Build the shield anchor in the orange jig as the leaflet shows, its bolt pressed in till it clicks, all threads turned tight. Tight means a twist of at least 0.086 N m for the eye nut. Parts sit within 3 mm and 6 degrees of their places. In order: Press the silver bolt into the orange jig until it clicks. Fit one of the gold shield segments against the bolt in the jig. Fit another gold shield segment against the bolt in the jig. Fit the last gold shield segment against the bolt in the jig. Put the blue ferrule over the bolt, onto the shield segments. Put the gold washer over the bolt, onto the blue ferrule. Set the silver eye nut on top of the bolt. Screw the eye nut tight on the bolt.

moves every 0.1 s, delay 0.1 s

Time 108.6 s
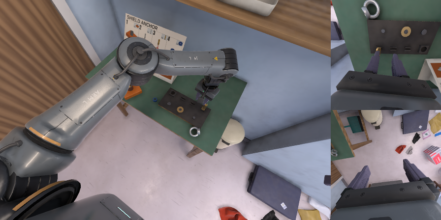C566 R633615238500600502585501447094e608522169 L550660335500600500423500564036e483568313 E533566

L515501495500491500500
L510499498500495500500
L505501499500498500500
L501500499
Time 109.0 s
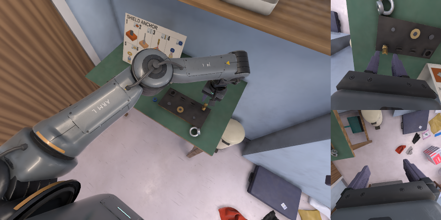C566 R633614238500600502585501447094e608521169 L557659334500600500416500554036e492569306 E533566

hold
hold
hold
L500511501
L500521501
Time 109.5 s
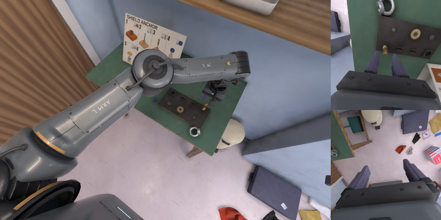C566 R633614238500600502585501447094e608521169 L557659334500600500416500554036e492570305 E533566

L500524500500499500500
L500521501
L501519501
L500515500
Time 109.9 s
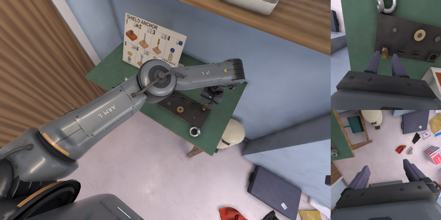C566 R633614238500600502585501447094e608521169 L557669334500600500415500553036e494576303 E533566

L500509499
hold
hold
L500500500500500499491
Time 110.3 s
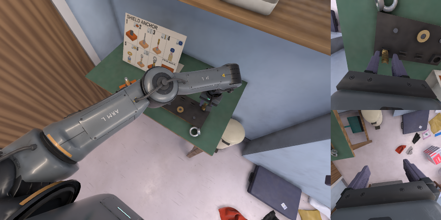C566 R633614238500600502585501447094e608521169 L557673334500600500415500553036e495579301 E533566

hold
hold
hold
hold
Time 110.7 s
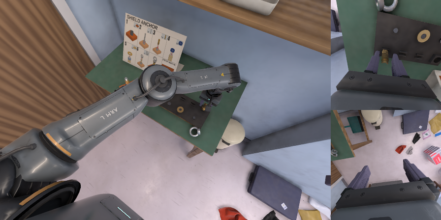C566 R633614238500600502585501447094e608521169 L557673334501600500415501553030e494579302 E533566

hold
L500500500500500500490
hold
hold
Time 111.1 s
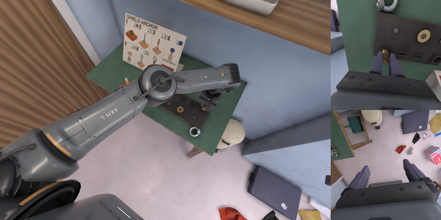C566 R633614238500600502585501447094e608521169 L557673334501600500415500553021e494579302 E533566

hold
L500501500500500500495
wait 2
L500491500
L499481500500501500500
L495476503500504500500
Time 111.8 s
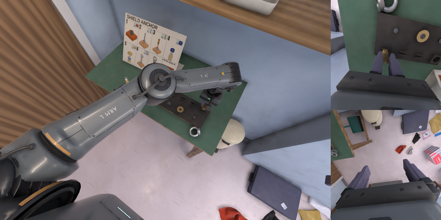C566 R633614238500600502585501447094e608521169 L557670334501600500415500553021e494578303 E533566

L490479505500508500500
L485488508500513500500e482484516
L481496509500517500500e480488517
L478499510499518500500e479491517
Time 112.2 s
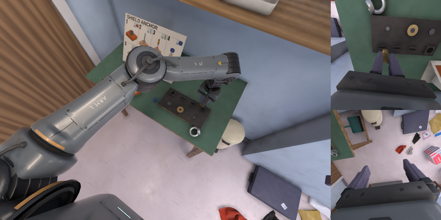C566 R633614238500600502585501447094e608521169 L552663336501600500425500566021e488571309 E533566

L478499510499518500500e479491515
L479499510500518500500e480492514
L479499510500518499500e479490512
L479498511499517499500e480491511
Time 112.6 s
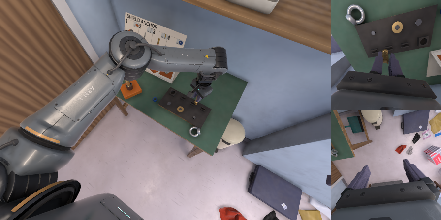C566 R633613238500600502585501447094e608521169 L542662341501600500446501584021e478566316 E533566

L478499511499517500500e481492511
L479499510500518500500
L479499510500518500500
L479499510500518500500
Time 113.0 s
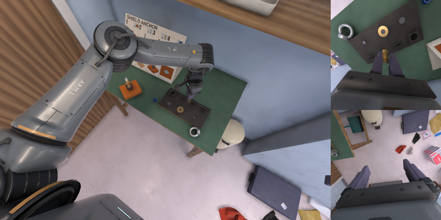C566 R633614238500600502585501447094e608521169 L533663345501600499471502596021e470563320 E533566

L479499510500518499500
L479499510500518499500
L479499510500518500500
L479499511499517500500
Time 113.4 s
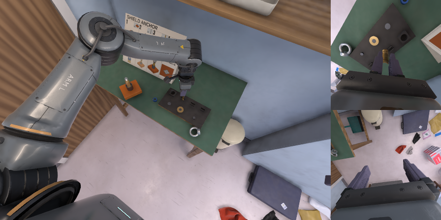C566 R633614238500600502585501447094e608521169 L523662350502600498498502600021e462560323 E533566

L479499510499517500500e483498505
L478499510500518500500e482499505
L478499510500518500500e481500505
L479498510500518499500e483501504
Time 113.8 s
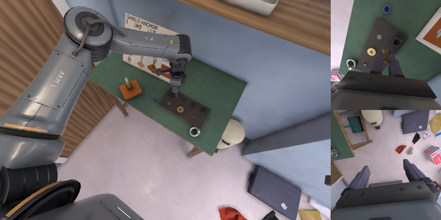C566 R633614238500600502585501447094e608521169 L515662353501600497522503598021e454559325 E533566

L479499510500518499500e481502504
L479499510500518500500e484502503
L479499510500518500500e486499502
L479498511500518500500e486500502
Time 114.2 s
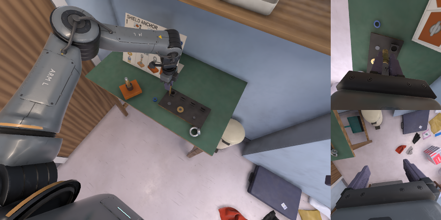C566 R633614238500600502585501447094e608521169 L504661358501600496551503586021e446559327 E533566

L479498511500518500500e485501502
L479500510499518499500e484502502
L479499510499518499500e486500501
L478499510500518500500e486501501
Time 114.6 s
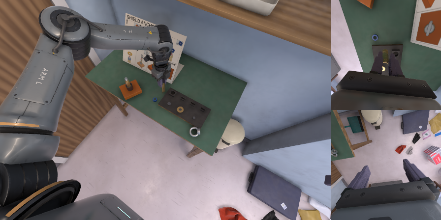C566 R633614238500600502585501447094e608521169 L495661363501600495573503569021e440560328 E533566

L478499510500518500500
L479499510500518500500
L479499511500518500500e488500500
L479499510500518499500e487503500
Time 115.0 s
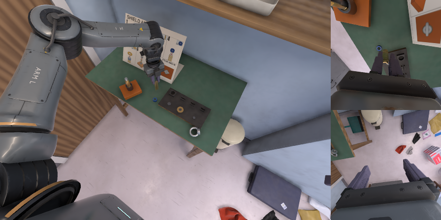C566 R633614238500600502585501447094e608521169 L485661367500600495589503546021e434559328 E533566

L478499510500517499500e486502500
L478499511500518500500e489502500
L479499511500518500500e490503500
L479499510499518500500
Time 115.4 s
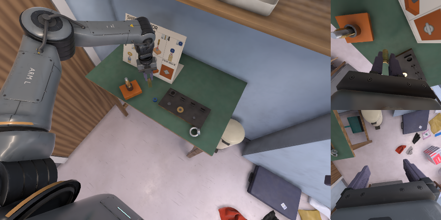C566 R633614238500600502585501447094e608521169 L477661371499600495597502523021e429560328 E533566

L479499510500518500500
L479499510500518500500
L478498510500518499500e489502499
L479499511500518499500
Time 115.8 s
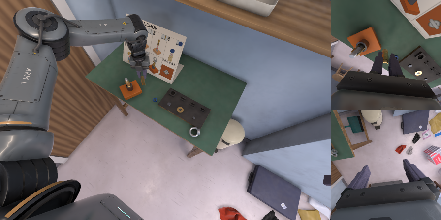C566 R633615238500600502585501447094e608522169 L467661375498600495600502496021e425560328 E533566

L478500510499518500500
L479499510500518500500
L479498510500517500500e491504499
L479498507500516500500e489503498
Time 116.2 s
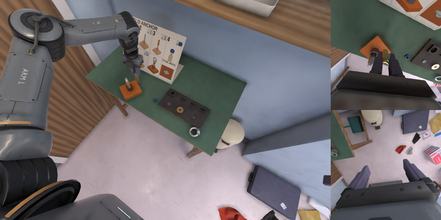C566 R633615238500600502585501447094e609522169 L457660381497600495594501465021e422561327 E533566

L480499502500515500500
L484498496500509500500
L489499490499503500500
L494500492
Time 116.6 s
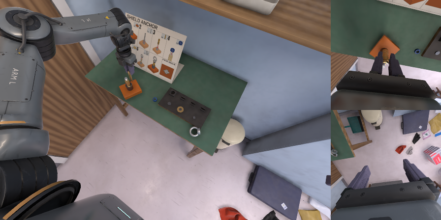C566 R633613238500600502585501448094e608521169 L449658380497600495586500450021e416559326 E533566

L498500496
hold
hold
L500499500
hold
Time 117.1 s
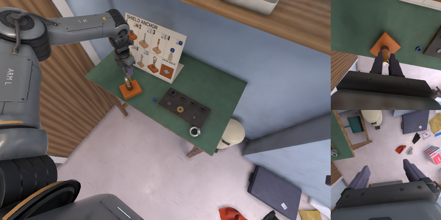C566 R633613238500600502585501447094e608521169 L448658379497600495586500450021e413559325 E533566

hold
hold
L499500499500501500500
L498500497
L497501496
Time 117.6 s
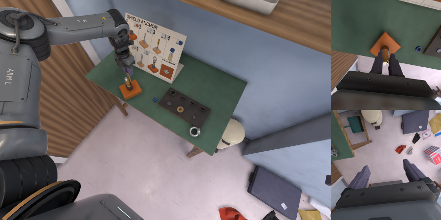C566 R633613238500600502585501447094e608521169 L447658378497600495586500449021e413559325 E533566

L497501496
L497501497
L498502498
L500504498
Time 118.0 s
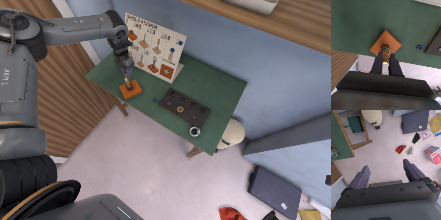C566 R633613238500600502585501447094e608521169 L446659377497600495586500449021e411559325 E533566

L500505499
L500505500
L500505500e497507500
L500505500e496508500
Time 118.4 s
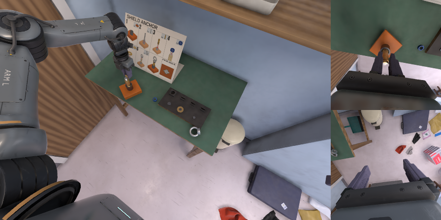C566 R633613238500600502585501447094e608521169 L446660376497600495586500449021e410560325 E533566

L499506500
L500505500
L500505500
L500505500
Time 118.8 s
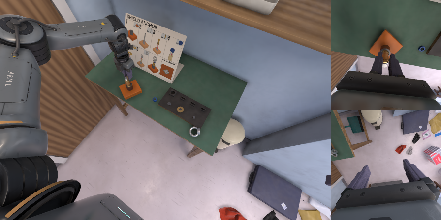C566 R633613238500600502585501447094e608521169 L446663376497600495586500449021e410563325 E533566

L500505500
L500505501
L500505501
L500505500
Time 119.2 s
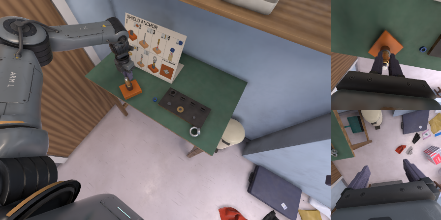C566 R633613238500600502585501447094e608521169 L446665376497600495586500449021e411564325 E533566

L500505500
L500504500
hold
hold
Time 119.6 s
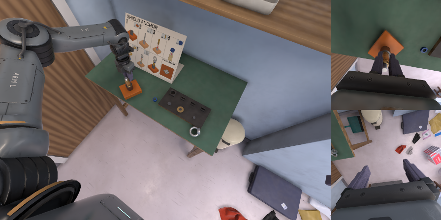C566 R633613238500600502585501447094e608521169 L446667376497600494586500449021e411565325 E533566

L500500500500500500500
hold
hold
hold
L500500500500500500510
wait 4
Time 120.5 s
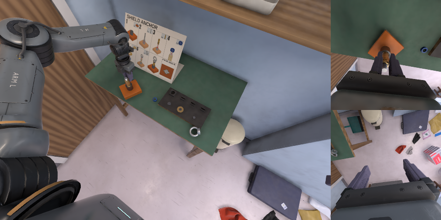C566 R633613238500600502585501447094e608521169 L446667376497600494586500449029e411565325 E533566

hold
L501499500
L503494504
L506487508501500499509
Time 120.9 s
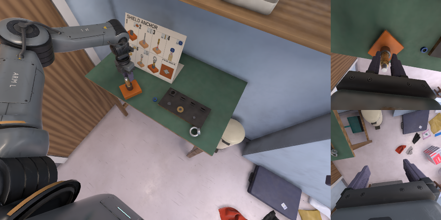C566 R633613238500600502585501447094e608521169 L446667376496600494586500449031e411564325 E533566

L510480506503500498500
L514477500506500496500
L519479491509501494500
L523483482512501492500
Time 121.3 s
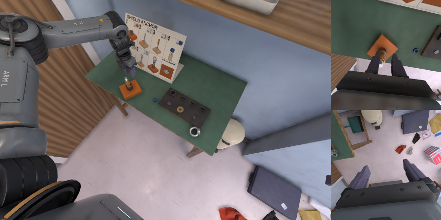C566 R633613238500600502585501447094e608521169 L451658378501600501586500449039e409561324 E533566

L525493478514500491500
L527503477514500491500
L528511476514501491500
L527515477514501491500
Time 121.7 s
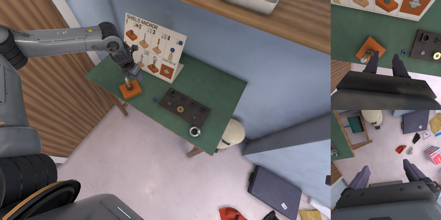C566 R633613238500600502585501447094e608521169 L463656368514597522585500448040e395562319 E533566

L525518478514500491500e490510494
L523521480514501491500e494512498
L522524482514501490500
L520526483514501490500e497524496
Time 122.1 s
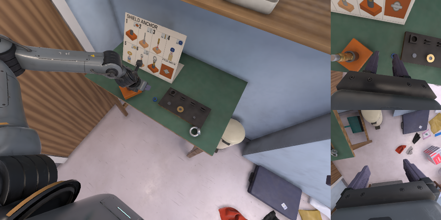C566 R633613238500600502585501447094e608521169 L474664359526587542585500447040e391566317 E533566

L516526485513501492500e500525498
L513525488512500493500e503526499
L510520492510500494500e503523499
L506514495507501496500e501518498
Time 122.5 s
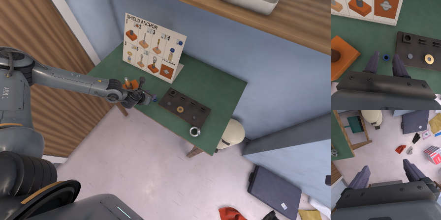C566 R633614238500600502585501447094e608521169 L481676353536574557585500447040e391577316 E533566

L503508498504501497500
hold
L501501500
hold
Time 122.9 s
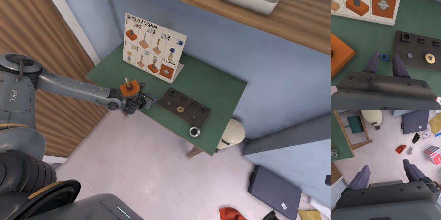C566 R633614238500600502585501447094e608521169 L482678352539570561585500447040e391582316 E533566

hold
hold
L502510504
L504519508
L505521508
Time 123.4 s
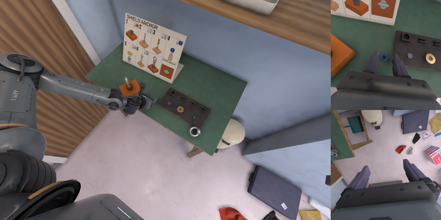C566 R633614238500600502585501447094e608521169 L483680353539570561584500447040e393583316 E533566

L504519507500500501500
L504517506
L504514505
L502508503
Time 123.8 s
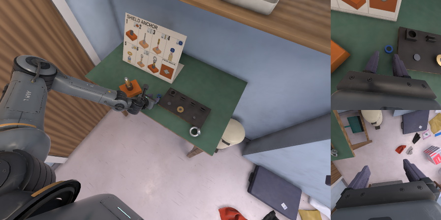C566 R633613238500600502585501447094e608521169 L485689356538570560584500446040e399587318 E533566

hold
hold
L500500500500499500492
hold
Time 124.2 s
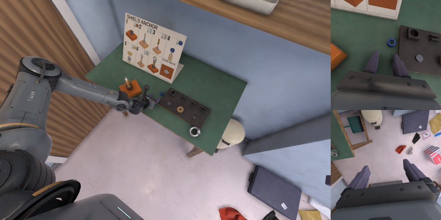C566 R633613238500600502585501447094e608521169 L485691357538570560584500446040e400589319 E533566

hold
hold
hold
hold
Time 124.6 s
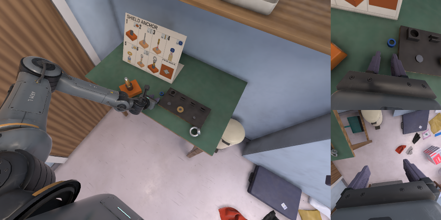C566 R633613238500600502585501447094e608521169 L485691357538570561585500447032e400589319 E533566

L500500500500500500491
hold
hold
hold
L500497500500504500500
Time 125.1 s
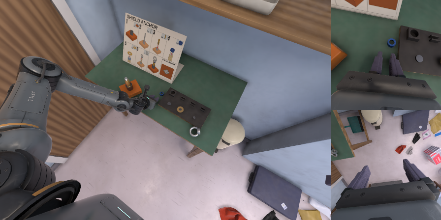C566 R633613238500600502585501447094e608521169 L485691357538570561585500447023e400589319 E533566

L501493501500508500517
L502488502500512500500
L503486501500515499500
L502485501500517499500e483492493
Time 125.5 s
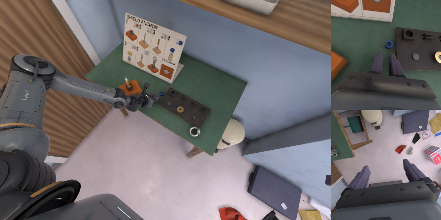C566 R633613238500600502585501447094e608521169 L486687357546570555577500436028e397586318 E533566

L502485501500518500500e483494492
L503485502500518500500e487493494
L503487503500517500500
L503490505500517500500
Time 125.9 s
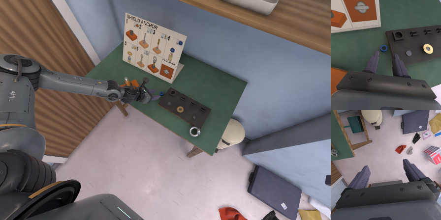C566 R633614238500600502585501447094e608521169 L487681358558570543559500420040e391583315 E533566

L503492506500518500500
L503493506500518499500
L503494506500517499500
L503494506500517500500
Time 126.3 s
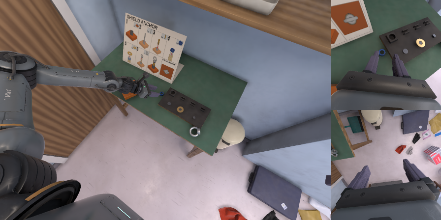C566 R633614238500600502585501447094e608521169 L488677360568569524533500405040e390580315 E533566

L503494507500518500500
L503495507500518500500
L502496506500517500500
L502498505500517500500
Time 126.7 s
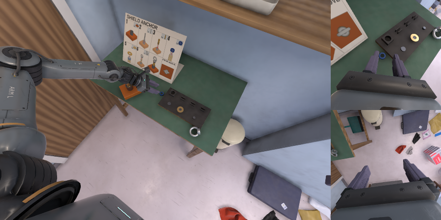C566 R633614238500600502585501447094e608521169 L490675363572569505506500400040e394578318 E533566

L502500505500517500500
L503502505500516500500
L502505505500515500500
L502507504500514500500
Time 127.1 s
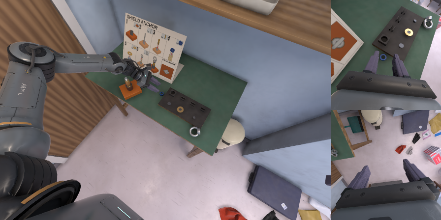C566 R633614238500600502585501447094e608521169 L490675365571569487481500402040e403578322 E533566

L502508503500513500500
L501507502500510500500
L501504502500506500500
L500502501500503500500
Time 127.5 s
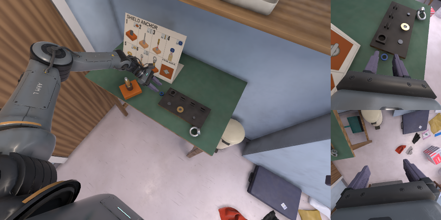C566 R633614238500600502585501447094e608521169 L491678367568569474464501407040e414581325 E533566

L500502500
hold
hold
hold
L504509499
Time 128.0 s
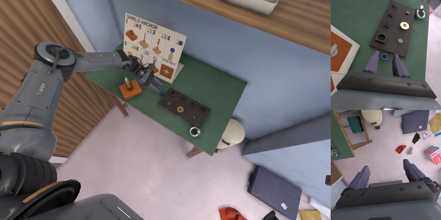C566 R633614238500600502585501447094e608521169 L491679367568569473463501407040e416582325 E533566

L508518497500501501500
L510522495
L510519496500500500500
L507517497
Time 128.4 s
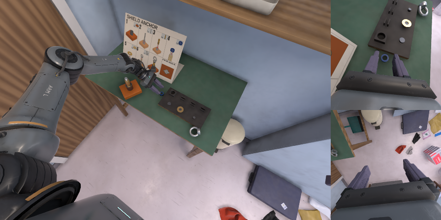C566 R633613238500600502585501447094e608521169 L494685366567569472461500408040e420586325 E533566

L506514498
L503508499
L501502500
hold
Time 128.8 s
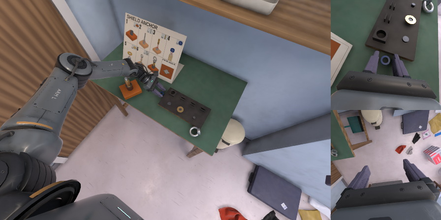C566 R633614238500600502585501447094e608521169 L497691365567569472462500408040e424591325 E533566

L500500499500500500492
hold
hold
hold
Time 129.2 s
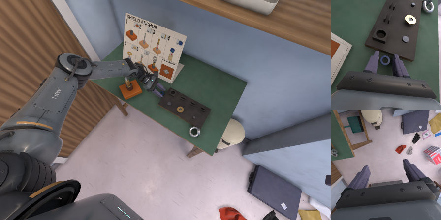C566 R633614238500600502585501447094e608521169 L497691365567569472462500408033e423591325 E533566

L500500501500500500491
hold
hold
hold
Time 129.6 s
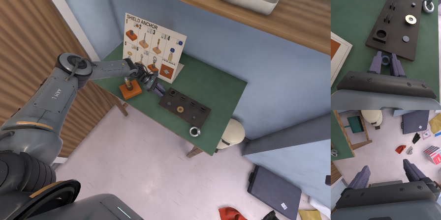C566 R633614238500600502585501447094e608521169 L497691365567569472462500408026e424591325 E533566

L500500499500500500495
hold
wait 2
L500491500
L498480501500499500500
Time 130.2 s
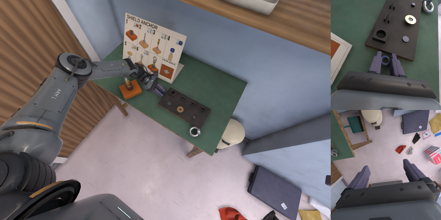C566 R633614238500600502585501447094e608521169 L497691365567569472462500408026e423591325 E533566

L491471503500495500500
L483467504499490500500
L476467504499487500500
L472468505500485500500
